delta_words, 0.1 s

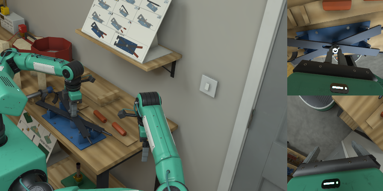R 65 871 1023, -1 100 0, -7 0 100, 110. L -248 914 1296, -2 100 0, 43 1 -90, 17. Base. Camera 1830, 4 53 85, 100 -8 0

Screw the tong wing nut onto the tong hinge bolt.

R right 0 L away 1 cw 24 close 10 B500500500
